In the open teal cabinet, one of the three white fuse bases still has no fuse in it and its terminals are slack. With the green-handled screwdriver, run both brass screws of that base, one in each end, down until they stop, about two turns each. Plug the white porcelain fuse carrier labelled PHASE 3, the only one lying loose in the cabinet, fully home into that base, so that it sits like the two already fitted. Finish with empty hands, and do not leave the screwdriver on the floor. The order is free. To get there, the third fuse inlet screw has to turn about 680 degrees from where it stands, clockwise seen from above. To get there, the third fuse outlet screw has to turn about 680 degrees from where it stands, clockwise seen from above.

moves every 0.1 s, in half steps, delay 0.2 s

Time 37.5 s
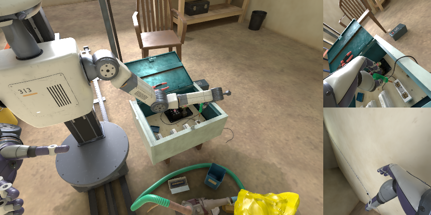C546 R448571281600499493493459409096t515488623i521606624m504606625r487607622l472604602e342537283 L566702449493600502528504404011t516466624i524441625m507438625r490459561l479460555e494656412

L498502498500590500500
L498502498500594500500e414520567
L498502498500592500500
L498502498498592500500
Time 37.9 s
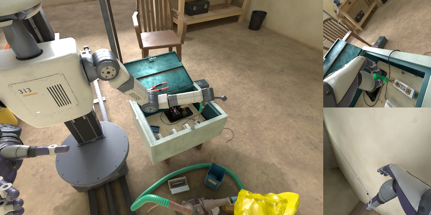C546 R448571281600499494494459409096t515488623i521606624m504606625r487607622l472604602e342537283 L566702449494600505478503403011t516466624i524441625m507438625r490459561l479460555e480663419

L498502500498592500500e434482582
L498502502498594498500
L498502500498592498500
L496502500498592500500
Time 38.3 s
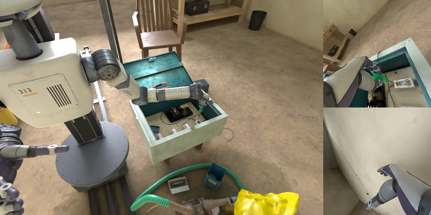C546 R448571281600499494494459409096t515488623i521606624m504606625r487607622l472604602e342537283 L566702449498600508422503437011t516466624i524441625m507438625r490459561l479460555e465662435

L496502500498594500500
L498502502498594500500
L498502504498588500500
L500502506498582500500e533442539
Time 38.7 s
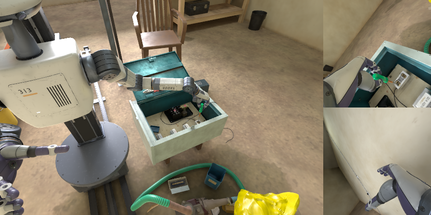C546 R448571281600499494494459409096t515488623i521606624m504606625r487607622l472604602e342537283 L565702448502600508400503498011t516466624i524441625m507438625r490459561l479460555e458651453

L500502506498582500500
L500502502498584500500
L500502502498588500500
L502502500498592500500
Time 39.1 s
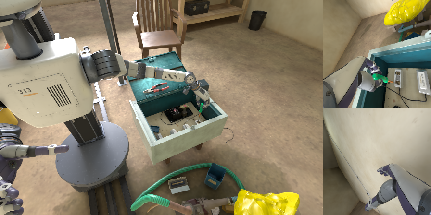C546 R448571281600499493493459409096t515488623i521606624m504606625r487607622l472604602e342537283 L565702449506600504421502562011t516466624i524441625m507438625r490459561l479460555e467637463

L502500500498578500500
L502500500498556500500
L500502502500532502500
L500502500500514502500
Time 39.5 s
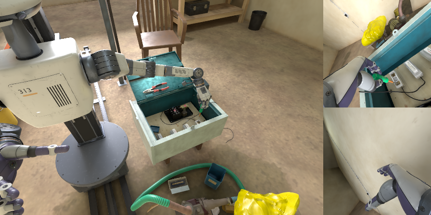C546 R448571281600499493493459409096t515488623i521606624m504606625r487607622l472604602e342537283 L565702449508600499468503595011t516466624i524441625m507438625r490459561l479460555e482634458

hold
hold
L502498500t499496499
L502486500
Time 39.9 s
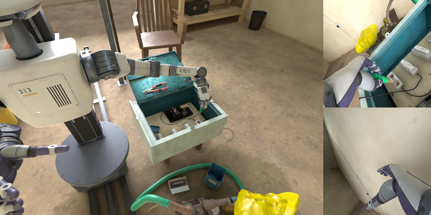C546 R448571281600499493493459409096t515488623i521606624m504606625r487607622l472604602e342537283 L565702449507600498478503597011t516466624i524441625m507438625r490459561l479460555e485633457

L500474500500498500500
L496474502498488498500
L494482504498474496500
L496494502498446498500
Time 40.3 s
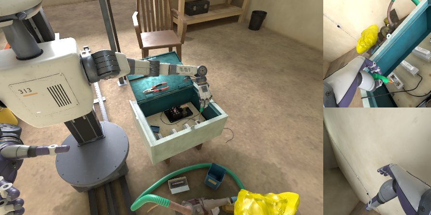C546 R448571281600499493494459409096t515488623i521606624m504606625r487607622l472604602e342537283 L565699449507600498477503597011t516466624i524441625m507438625r490459561l479460555e484632458

L500498498500422500500
L500500496500410500500
L500498496500410498500e426530504
L502500494500410498500e437556476
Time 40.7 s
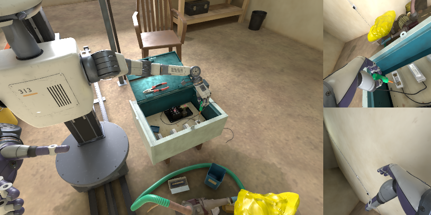C546 R448571281600499493494459409096t515488623i521606624m504606625r487607622l472604602e342537283 L565697449508600501439504579011t516466624i524441625m507438625r490459561l479460555e471635462

L504500494500412498500e455566459
L504500496500410498500
L504498498500408500500
L506498498502406500500e507574414
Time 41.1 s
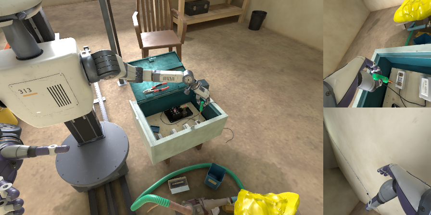C546 R448571281600499493493459409096t515488623i521606624m504606625r487607622l472604602e342537283 L565697449506600506402504519011t516466624i524441625m507438625r490459561l479460555e457648457

L506500500502406500500
L504502500502406500500
L504502502502408502500
L504500500502406502500
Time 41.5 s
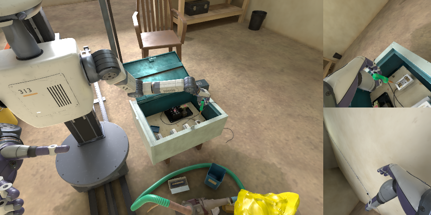C546 R448571281600499493493459409096t515488623i521606624m504606625r487607622l472604602e342537283 L565697449501600508411505455011t515466624i524441625m507438625r490459561l479460555e461661439

L504500500502406502500
L504500502502408502500e582496430
L502500502500406502500
L502500502500408504500
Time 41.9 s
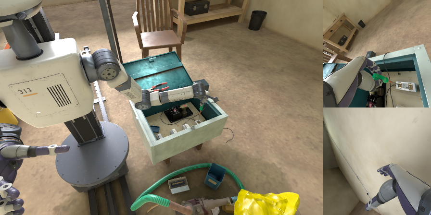C546 R448571281600499493493459409096t515488623i521606624m504606625r487607622l472604602e342537283 L566697449497600507451505413011t515466624i524441625m507438625r490459561l479460555e471665425

L502500502500408504500
L500498502502428504500
L498498500500452502500
L498500500500474502500
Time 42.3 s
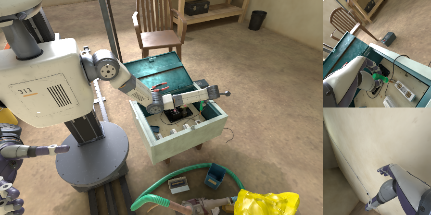C546 R448571281600499493493459409096t515488623i521606624m504606625r487607622l472604602e342537283 L566697450492600503518505402011t515466624i524441625m507438625r490459561l479460555e492658411

hold
hold
hold
L500502500500482500500
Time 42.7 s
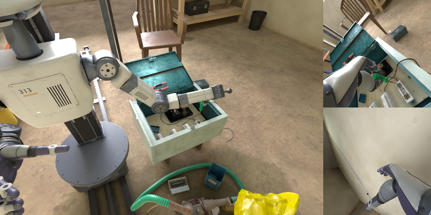C546 R448571281600499493493459409096t515488623i521606624m504606625r487607622l472604602e342537283 L566697450491600502529505404011t515466624i524441625m507438625r490459561l479460555e495656410

L500504500502462498500
L500504498502454498500
L500506500500456500500
L500508500500456500500
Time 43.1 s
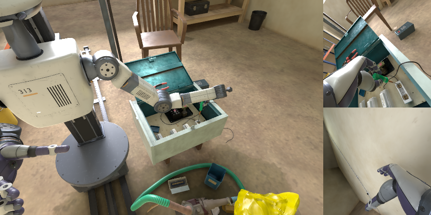C546 R448571281600499493493459409096t515488623i521606624m504606625r487607622l472604602e342537283 L566698449492600501548505413011t515466624i524441625m507438625r490459561l479460555e501651408

L500510500500458500500
L500510500500474500500
L500508500
L500506500
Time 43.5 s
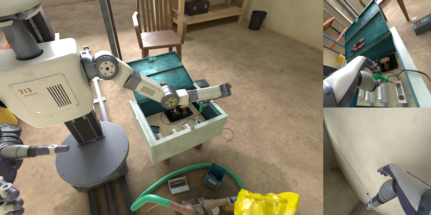C546 R448571281600499493493459409096t515488623i521606624m504606625r487607622l472604602e342537283 L566700449492600499569505428011t515466624i524441625m507438625r490459561l479460555e507644408

hold
hold
hold
L500500500
L502504500
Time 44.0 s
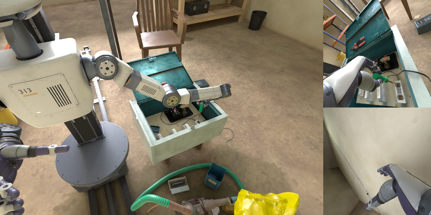C546 R448571281600499493493459409096t515488623i521606624m504606625r487607622l472604602e342537283 L566701449492600499570505429011t515466624i524441625m507438625r490459561l479460555e509643409

L502506500
L502504500
L500504500
hold
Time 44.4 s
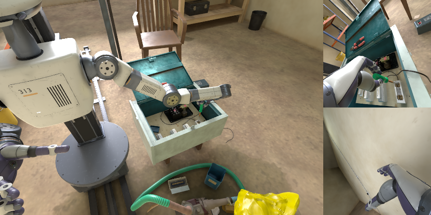C546 R448571281600499493493459409096t515488623i521606624m504606625r487607622l472604602e342537283 L566702449492600499570505429011t515466624i524441625m507438625r490459561l479460555e509642409

L500502500
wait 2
L498496500
L498490500
L498490500
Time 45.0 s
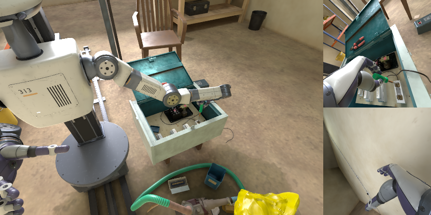C546 R448571281600499493493459409096t515488623i521606624m504606625r487607622l472604602e342537283 L566702449492600499570505429011t515466624i524441625m507438625r490459561l479460555e509642409

L498496498
L498502498
L500506500
L500508500
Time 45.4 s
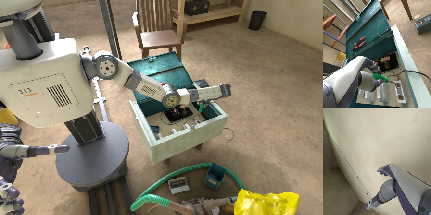C546 R448571281600499493493459409096t515488623i521606624m504606625r487607622l472604602e342537283 L566701449492600499570505429011t515466624i524441625m507438625r490459561l479460555e508643408

L500506500
L500504500
hold
hold
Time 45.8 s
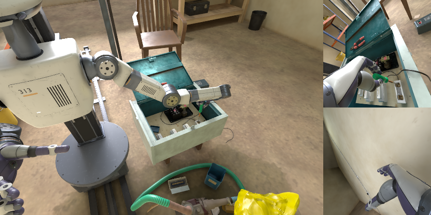C546 R448571281600499493493459409096t515488623i521606624m504606625r487607622l472604602e342537283 L566702449492600499570505429011t515466624i524441625m507438625r490459561l479460555e509643409

L500502498500512500500
L500502498500530500500
L500502498500554500500
L500502498500574500500
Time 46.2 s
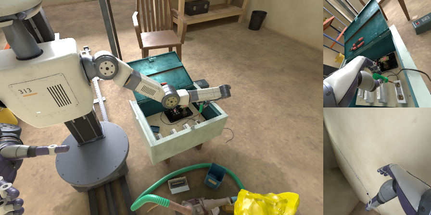C546 R448571281600499493493459409096t515488623i521606624m504606625r487607622l472604602e342537283 L566702449492600500566505425011t515466624i524441625m507438625r490459561l479460555e508644408

L498502496500586500500e409570521
L498502496500588500500
L498502496500590500500
L496502498500590500500
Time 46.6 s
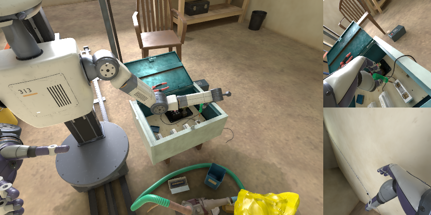C546 R448571281600499493494459409096t515488623i521606624m504606625r487607622l472604602e342537283 L566702449493600504512505401011t515466624i524441625m507438625r490459561l479460555e489659411

L496502498500590500500
L496502498500588500500e418514570
L496502498500588500500
L496502500498588500500
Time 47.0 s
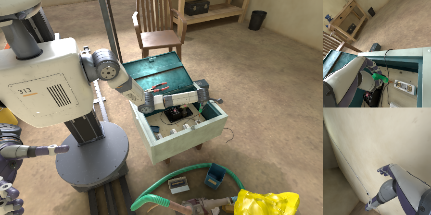C546 R448571281600499494494459409096t515488623i521606624m504606625r487607622l472604602e342537283 L566702448495600508457505410011t515466624i524441625m507438625r490459561l479460555e476665419

L496500500498586498500
L496502502498588498500
L496502502498590498500e461446601
L496502504498588500500
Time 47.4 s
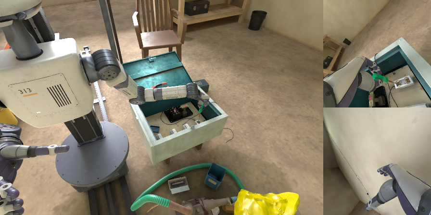C546 R448571281600499494494459409096t515488623i521606624m504606625r487607622l472604602e342537283 L565702448501600509409505459011t515466624i524441625m507438625r490459561l479460555e459661439

L496502504498584500500
L498502504498584500500
L498502504498584500500e524426561
L498502506498582500500
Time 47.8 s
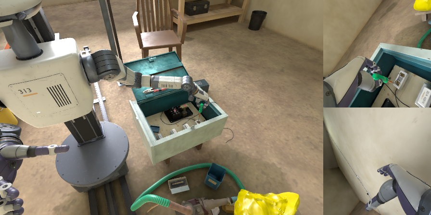C546 R448571281600499494494459409096t515488623i521606624m504606625r487607622l472604602e342537283 L564702448505600507401504512011t515466624i524441625m507438625r490459561l479460555e456650454

L500502506498580500500
L502502506498586500500
L502500502498588500500
L502500502498588500500
